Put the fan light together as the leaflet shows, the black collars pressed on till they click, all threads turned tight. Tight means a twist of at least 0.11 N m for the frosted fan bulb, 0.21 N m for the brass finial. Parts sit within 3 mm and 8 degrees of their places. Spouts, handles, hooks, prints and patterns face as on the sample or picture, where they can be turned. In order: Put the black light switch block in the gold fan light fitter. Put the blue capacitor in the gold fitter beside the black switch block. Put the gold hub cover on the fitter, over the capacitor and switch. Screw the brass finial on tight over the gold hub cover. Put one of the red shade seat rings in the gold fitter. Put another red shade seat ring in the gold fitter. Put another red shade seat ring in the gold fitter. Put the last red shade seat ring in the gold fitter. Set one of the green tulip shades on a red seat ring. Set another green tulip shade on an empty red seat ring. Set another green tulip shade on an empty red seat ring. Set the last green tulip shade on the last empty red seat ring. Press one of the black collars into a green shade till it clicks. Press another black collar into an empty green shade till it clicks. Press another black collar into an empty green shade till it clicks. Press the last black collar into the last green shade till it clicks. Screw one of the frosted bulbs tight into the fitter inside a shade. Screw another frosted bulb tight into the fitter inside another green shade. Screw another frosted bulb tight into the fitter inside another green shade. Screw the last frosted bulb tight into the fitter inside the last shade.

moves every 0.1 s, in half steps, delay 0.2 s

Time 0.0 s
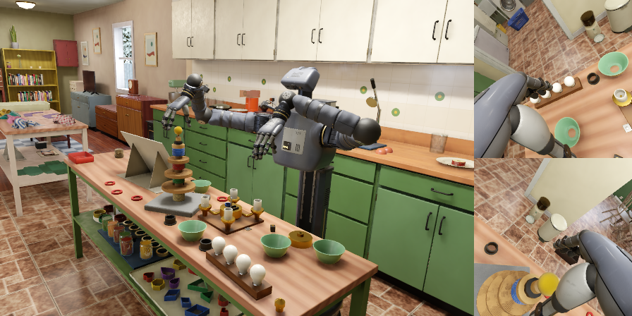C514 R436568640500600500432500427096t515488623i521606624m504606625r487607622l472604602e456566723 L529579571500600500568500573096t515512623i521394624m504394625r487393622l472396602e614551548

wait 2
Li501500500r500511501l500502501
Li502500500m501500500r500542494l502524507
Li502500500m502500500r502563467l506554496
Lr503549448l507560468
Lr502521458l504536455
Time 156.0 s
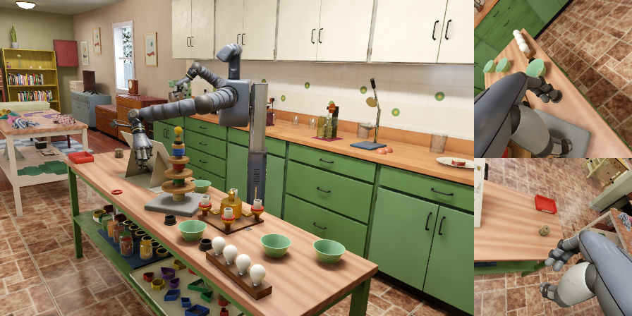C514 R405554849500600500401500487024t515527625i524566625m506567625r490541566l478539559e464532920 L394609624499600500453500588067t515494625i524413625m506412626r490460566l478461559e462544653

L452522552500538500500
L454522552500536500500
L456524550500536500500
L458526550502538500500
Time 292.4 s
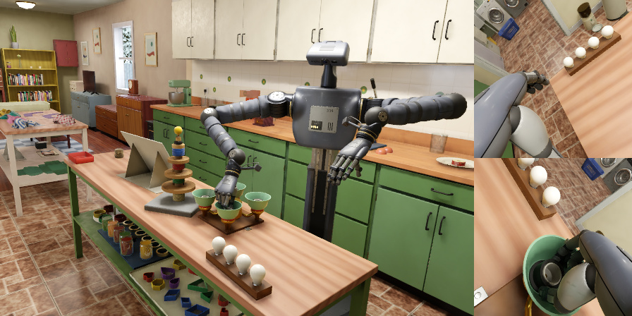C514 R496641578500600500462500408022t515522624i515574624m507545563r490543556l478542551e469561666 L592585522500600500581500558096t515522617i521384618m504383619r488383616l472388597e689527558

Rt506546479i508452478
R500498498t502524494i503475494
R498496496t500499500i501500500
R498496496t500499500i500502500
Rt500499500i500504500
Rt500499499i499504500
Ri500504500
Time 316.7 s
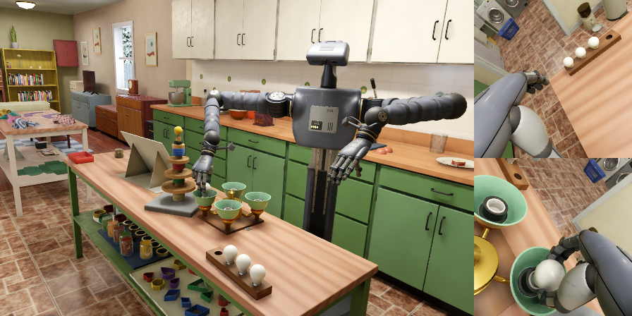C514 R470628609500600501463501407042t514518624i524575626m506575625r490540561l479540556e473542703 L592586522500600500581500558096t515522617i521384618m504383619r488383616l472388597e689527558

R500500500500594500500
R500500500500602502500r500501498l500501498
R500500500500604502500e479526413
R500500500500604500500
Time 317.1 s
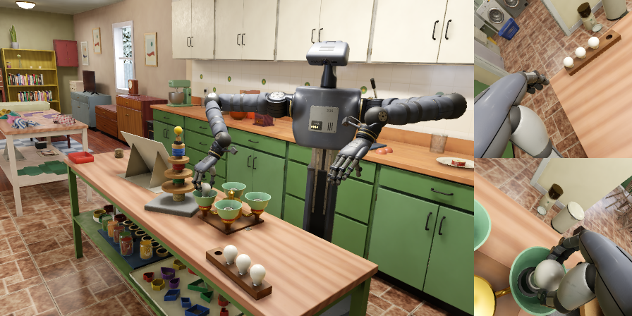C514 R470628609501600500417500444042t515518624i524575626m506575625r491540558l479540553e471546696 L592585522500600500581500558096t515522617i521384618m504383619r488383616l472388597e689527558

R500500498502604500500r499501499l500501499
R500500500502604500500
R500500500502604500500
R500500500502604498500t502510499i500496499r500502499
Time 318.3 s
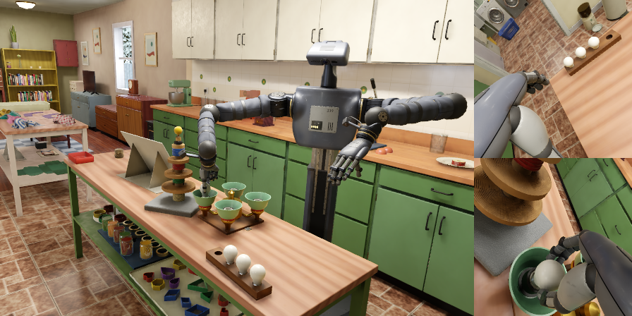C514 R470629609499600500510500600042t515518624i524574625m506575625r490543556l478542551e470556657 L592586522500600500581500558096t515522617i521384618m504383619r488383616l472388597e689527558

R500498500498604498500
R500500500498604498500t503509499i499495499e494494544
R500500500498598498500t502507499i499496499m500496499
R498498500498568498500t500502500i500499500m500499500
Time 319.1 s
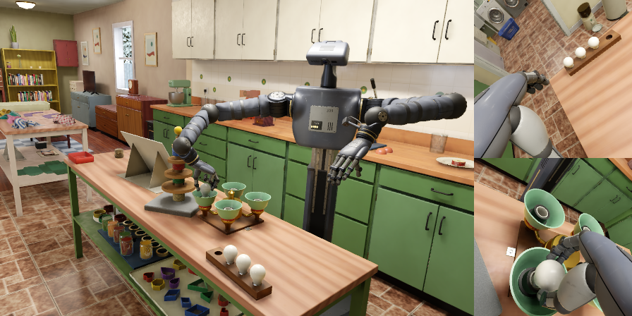C514 R470629609500600500593500536044t514516624i524576625m506576625r490543556l478542551e468556667 L592585522500600500581500558096t515522617i521384618m504383619r488383616l472388597e689527558

R500500498500396500500i500504500r500499502l500499501
R502498498500396500500i500503500r500497503e503490470
R502498500500396500500m500501500r500498506l500498505
R500498500500396500500m500501500r500499504l500499504
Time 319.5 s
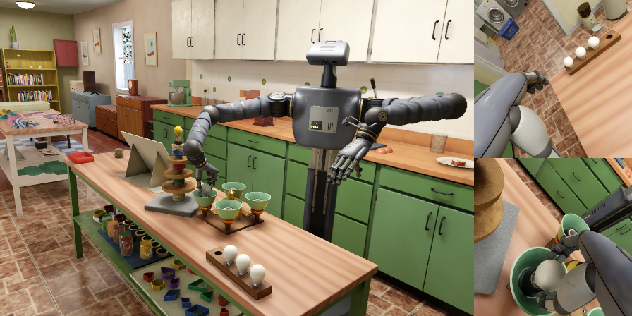C514 R470629609500600500546500589052t515513624i524580625m506580625r490542557l478541552e470557659 L592586522500600500581500558096t515522617i521384618m504383619r488383616l472388597e689527558

R500500500502398500500r500500503
R500500500502398500500r500500502l501500502
R502500500500398500500r500500502
R500500500500396500500r500500502l500500502
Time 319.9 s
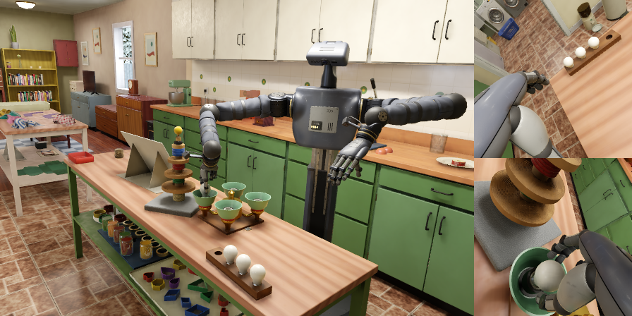C514 R470629609500600500472500596054t515512624i524581625m506581625r490540562l478540556e469555657 L592586522500600500581500558096t515522617i521384618m504383619r488383616l472388597e689527558

R500500500500396500500r500500502l500500502
R500500500500398500500r500500502
R500500500500398500500
R500500502500398500500l501500501
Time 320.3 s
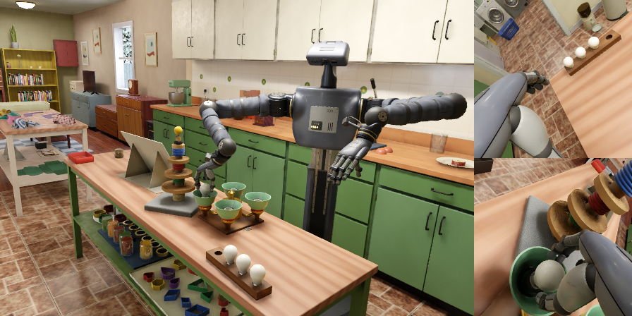C514 R470629609500600500413500549054t515512624i524581625m506581625r490540565l478539559e468553665 L592586522500600500581500558096t515522617i521384618m504383619r488383616l472388597e689527558

R500500502498396500500
R500498500498396500500
R500498502500396500500
R500500502500398500500
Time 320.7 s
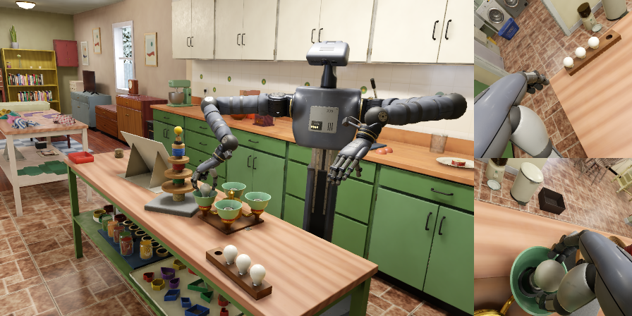C514 R470629609500600500403500475054t515512624i524581625m506581625r490540566l479539560e468549682 L592586522500600500581500558096t515522617i521384618m504383619r488383616l472388597e689527558

R498502500498400500500
R496500500498416498500
R496500500500434498500
R498498500500442498500
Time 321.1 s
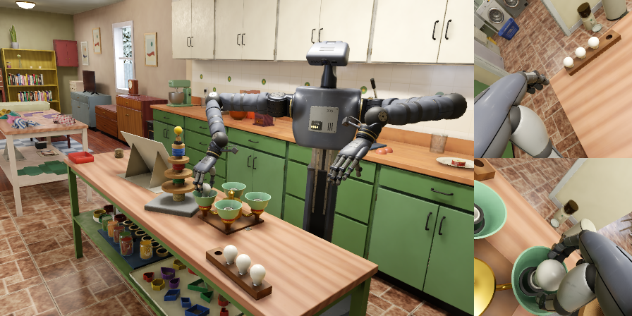C514 R470629609499600501445500416054t515512624i524581625m506581625r490540566l479539560e472545700 L592585522500600500581500558096t515522617i521384618m504383619r488383616l472388597e689527558

R498500500498452500500t500505500i500495500m500495500
R496498498498470500500
R498498500498486500500t500505500i500495500m500495500
Rt500504500i500495500m500496500
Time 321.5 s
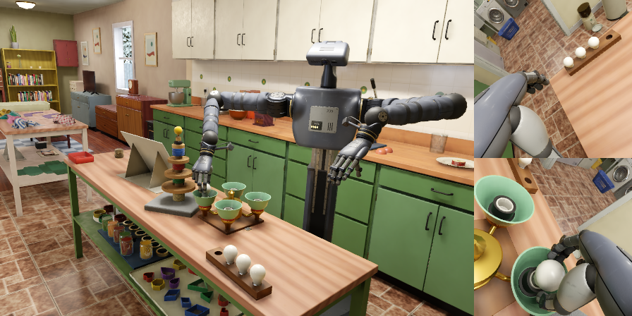C514 R470629609500600500481500402049t515515624i524578625m506578625r490540566l479539560e474543703 L592586522500600500581500558096t515522617i521384618m504383619r488383616l472388597e689527558

R500500500t500499500i500495500m500496500
Rt500502500i500499500m500499500
Rt501507499i499498499m500498499r500500498l500500499
R500502502502510500500t501512499i499497499m500497499r500500497l500500497
R500502502502532500500t501510499r500500497
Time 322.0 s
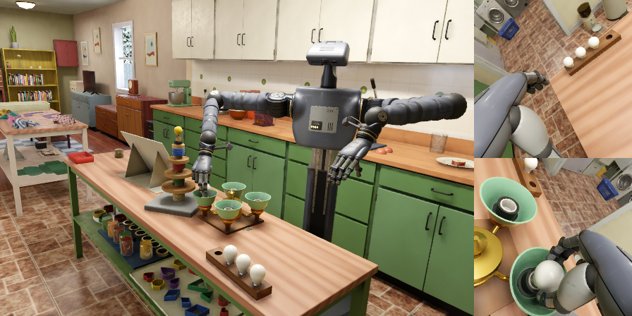C514 R470629609500600499484499401044t515515624i524574626m506575625r490540566l479539560e474543703 L592586522500600500581500558096t515522617i521384618m504383619r488383616l472388597e689527558

R500500500502548500500t500510499i500495500m500495499r500500497l501500497
R500500500500554500500i500494500r500500497
R500500500500568500500r500500497l501501498
R500500500500586500500r500500497l500500498
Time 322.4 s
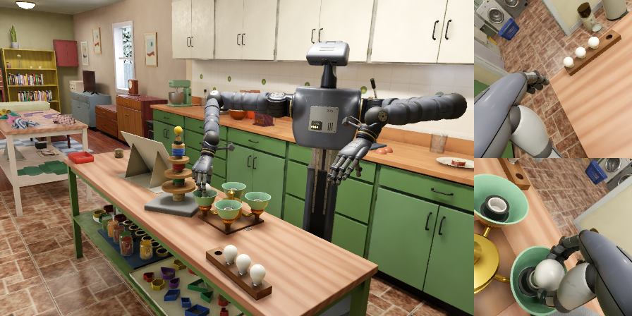C514 R470629609500600501465501406042t515518624i524575625m506575625r490540562l479539556e473543703 L592585522500600500581500558096t515522617i521384618m504383619r488383616l472388597e689527558

R500502500500598502500
R500502500500602502500t501510499i499495499r500501497l500500498
R500500500500602500500
R500502500500602500500
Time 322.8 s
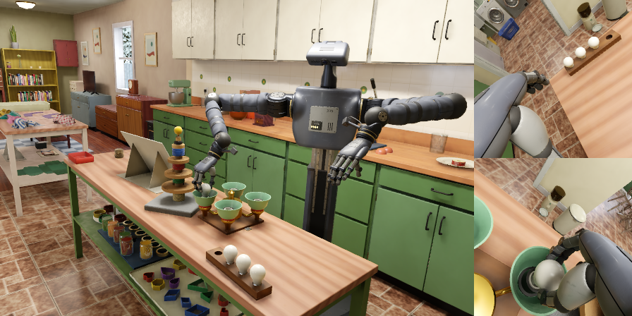C514 R470629609500600500419500441041t515518624i524574626m506575625r490540559l479540554e471546695 L592585522500600500581500558096t515522617i521384618m504383619r488383616l472388597e689527558

R500502500502604500500r499501499l500501499
R500500500502604500500e498524410
R500500500502604498500
R500500500500604498500t502510498r500502499l500501499
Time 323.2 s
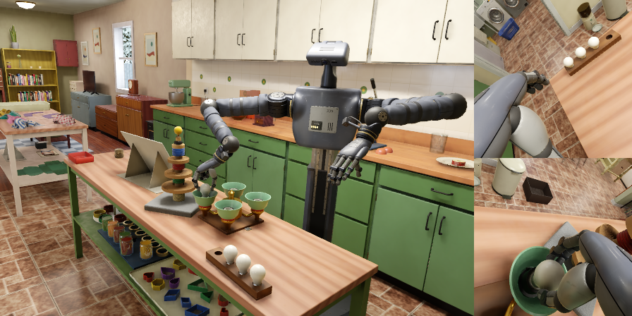C514 R470629609500600499401500512042t514517625i524574625m506574625r490541557l479540552e468553677 L592585522500600500581500558096t515522617i521384618m504383619r488383616l472388597e689527558

R500502500500604500500
R500502500502602500500e508514450
R500500500500602498500e504496462
R500500500500604498500e503486470
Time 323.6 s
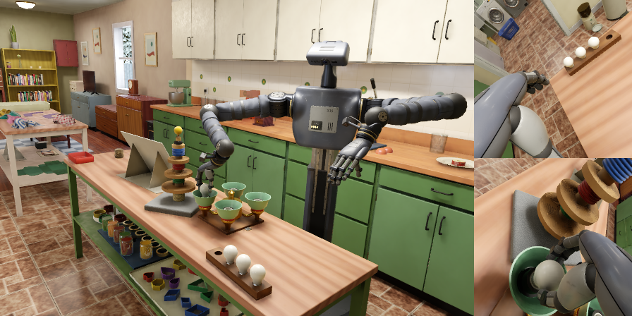C514 R470629609499600499436500577042t514517624i524574625m506574625r490543556l478542551e469557663 L592586522500600500581500558096t515522617i521384618m504383619r488383616l472388597e688527558

R500500500500604498500
R500500500498604498500
R500500500498604498500
R500500500498604498500
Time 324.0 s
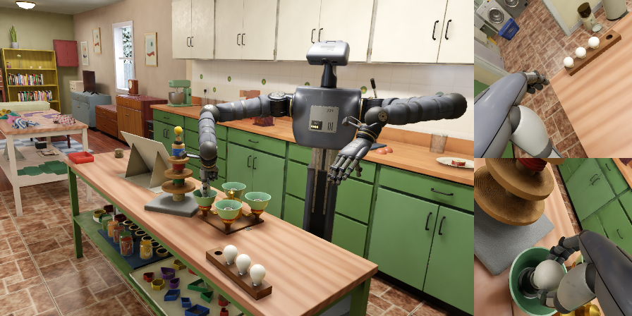C514 R470629609499600501506499600042t515517624i524574625m506574625r490543556l478542551e470556656 L592585522500600500581500558096t515522617i521384618m504383619r488383616l472388597e689527558

R500500500498604500500e493496532
R498500500498604500500t502510499m500496499
R498500500498580498500t501505500i500498500m500498500
R498500500498544498500t500499500i500501500m500501500
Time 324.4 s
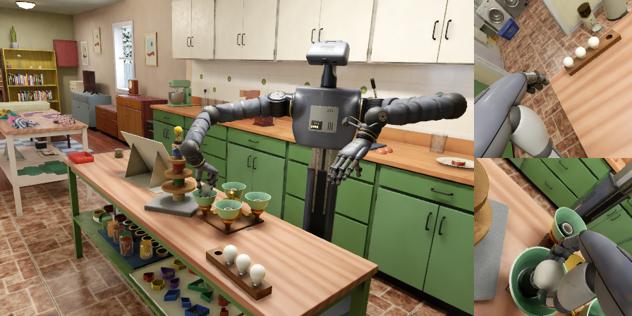C514 R470629609499600501573500569041t515517624i524574625m506574625r490543556l478542551e469557661 L592586522500600500581500558096t515522617i521384618m504383619r488383616l472388597e689527558

R498500500498490500500t500498500i500502500m500502500
R500500500498434500500t501497500i500503500m500503500
R500500498498400500500t501496500i500504500m500503500
R500500496500390500500t500496500i500505500m500504500r500498502l500499502
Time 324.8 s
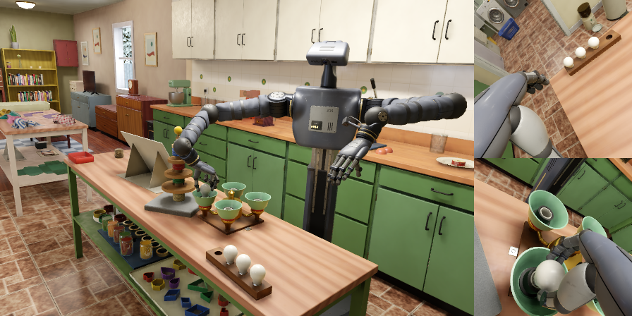C514 R470629609500600501590500543045t514516624i524575625m506576625r490543556l478542551e469557665 L592585522500600500581500558096t515522617i521384618m504383619r488383616l472388597e689527558

R502500498500388500500t500498500r500499504l500499503
R502498500500390500500m500502500r500497504l501498506e501490480
R500498500500390500500r500499505l500499504
R500500500500390500500r500500504l500500503
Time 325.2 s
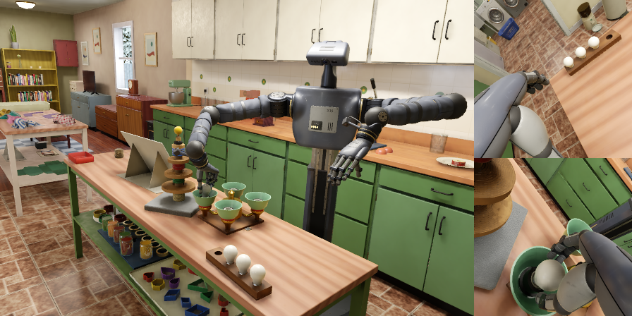C514 R470629609500600500535500594053t515512624i524581625m506580625r490542558l478541553e470557657 L592586522500600500581500558096t515522617i521384618m504383619r488383616l472388597e688527558

R500500500502390500500r500500504l500500502
R500500500500390500500r500500502
R500500500500392500500r500500502
R500500502500392500500r500500502l501500501
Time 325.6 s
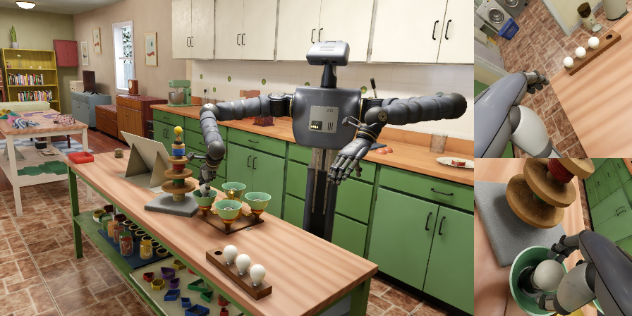C514 R470629609500600500455500589054t515512624i524581625m506581625r490541564l478540557e469555659 L592586522500600500581500558096t515522617i521384618m504383619r488383616l472388597e688527558

R500500500500390502500
R500500500500390500500
R500498500500390500500l500499501
R500498502498390500500
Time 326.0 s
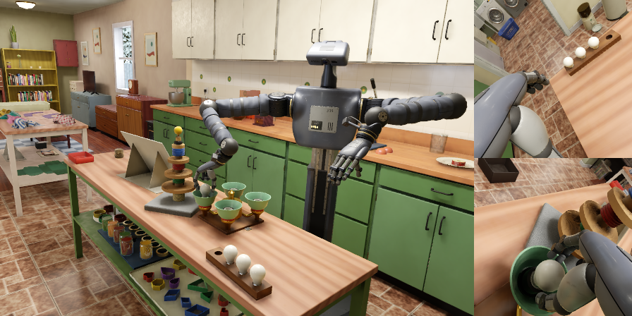C514 R470629609500600500404500529054t515512624i524581625m506581625r490541566l479540559e468552671 L592586522500600500581500558096t515522617i521384618m504383619r488383616l472388597e688527558

R500500502498390500500
R498500502500390500500
R498500502500402500500
R496500500498420498500
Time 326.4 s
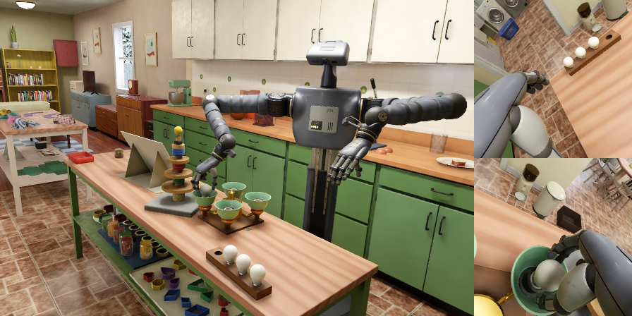C514 R470629609500600500413500450054t515512624i524581625m506581625r490540566l479539560e470547691 L592586522500600500581500558096t515522617i521384618m504383619r488383616l472388597e689527558

R498500500498430498500
R496500500498442500500t500505500i500495500m500495500
R496498498498466500500
R496498498498486500500t500505500i500495500m500495500
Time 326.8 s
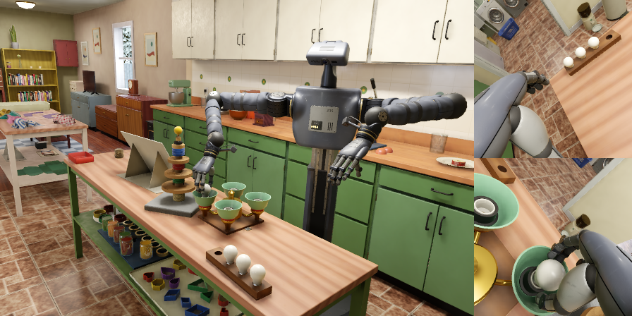C514 R470629609500600501460501408054t515512624i524581625m506581625r490540566l479539560e473543702 L592586522500600500581500558096t515522617i521384618m504383619r488383616l472388597e689527558

R498500500500494500500t500504500i500495500m500495500
Rt500499500i500495500m500495500
R500500500t500501500i499499500m500499500
Rt500506499i499498499m500498499r500500499l500500499
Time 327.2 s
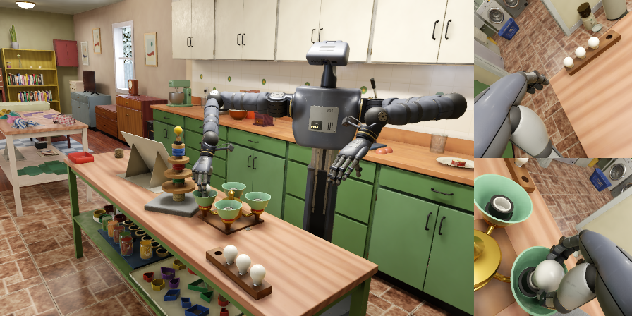C514 R470629609500600500476500403044t515516624i524575626m506575625r490540566l479539560e473543703 L592586522500600500581500558096t515522617i521384618m504383619r488383616l472388597e689527558

R500500502500510500500t500512498i499496499m500496498r500500497l501500497
R500500502500534500500t501517497i499492499m500493498
R500500500500554500500t501516497m500492498r500500497l501501497
R500500500500564500500t501517497i499490498m500491498r500500497l501501497
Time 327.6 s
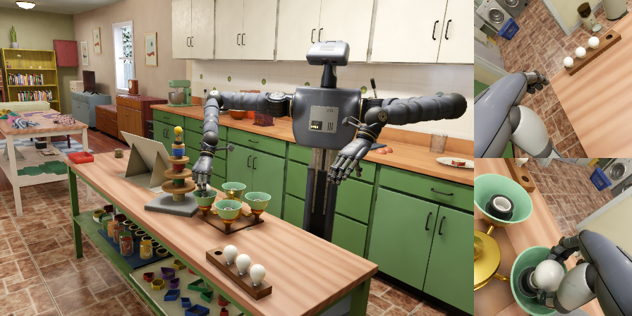C514 R470629609500600500474500404042t515517624i524575625m506575625r490540565l479539559e473543703 L592586522500600500581500558096t515522617i521384618m504383619r488383616l472388597e689527558

R500500500500580500500r500500497
R500500500500598500500r500500497l500500498
R500498500500608500500r500500497l500500498
R500498500500608500500e480524407
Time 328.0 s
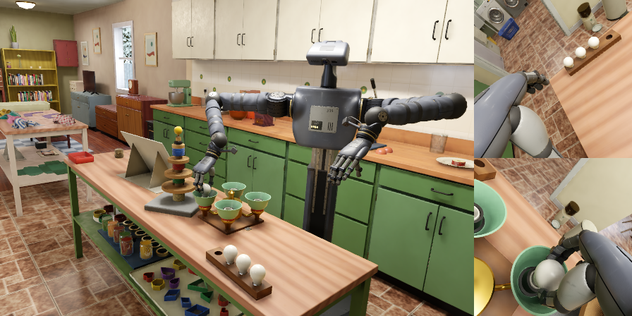C514 R470630609500600500433500426040t515518624i524574625m506574625r490540561l479540555e472545698 L592586522500600500581500558096t515522617i521384618m504383619r488383616l472388597e689527558

R500500500500608500500r500501498l500501498
R500498500502608500500
R500498500502608500500
R500500500502608500500r499501499l500501499
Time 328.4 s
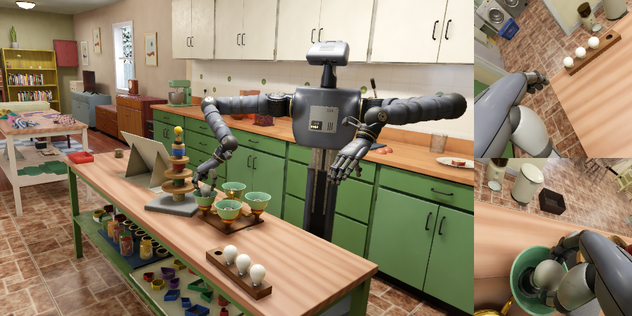C514 R470630609500600499400500495040t515518624i524573625m506573625r491541558l479540552e468550680 L592586522500600500581500558096t515522617i521384618m504383619r488383616l472388597e688527558

R500498500502610498500e507516428
R500498500500610498500
R500498500500608500500i499492499r500501499
R500498500500608498500
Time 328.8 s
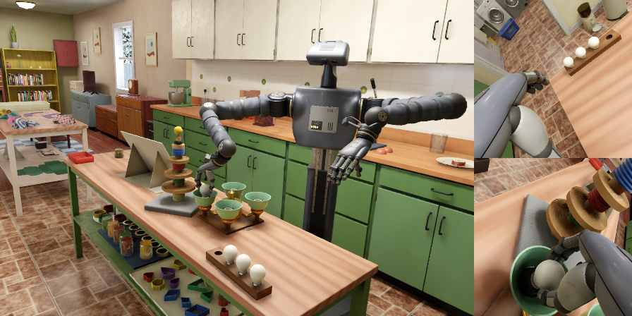C514 R470630609500600500426500567040t514518624i524573625m506573625r490542557l478541551e469555664 L592585522500600500581500558096t515522617i521384618m504383619r488383616l472388597e689527558

R500498500500610498500
R500500500500610498500
R500500500498610498500t504518497
R500498500498610498500
